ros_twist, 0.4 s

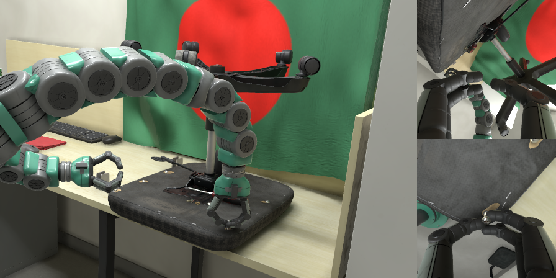R 646 -589 75, 1 0 -100, 46 -89 0, 0, tips 0 -10 129, 12 8 132, -12 -1 128. L 681 -236 152, 58 -82 1, 58 42 70, 11, tips 0 15 130, 12 -13 131, -12 -14 131. Camera -406 -931 591, 90 36 -25, 38 -92 7

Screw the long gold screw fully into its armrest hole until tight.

right_twist: {linear: {x: -0.001, y: 0.012, z: 0.001}, angular: {x: 0.01, y: 0.01, z: -2.14}}
right_gripper: {position: 0.000}
right_thumb: {thumb_x: 0.000, thumb_y: 0.005, thumb_z: -0.002}
right_index: {index_x: 0.000, index_y: 0.000, index_z: 0.000}
right_middle: {middle_x: 0.000, middle_y: 0.000, middle_z: 0.000}
left_twist: {linear: {x: 0.000, y: 0.000, z: 0.000}, angular: {x: 0.00, y: 0.00, z: 0.00}}
left_gripper: {position: 0.011}
left_thumb: {thumb_x: 0.000, thumb_y: 0.000, thumb_z: 0.000}
left_index: {index_x: 0.000, index_y: 0.000, index_z: 0.000}
left_middle: {middle_x: 0.000, middle_y: 0.000, middle_z: 0.000}
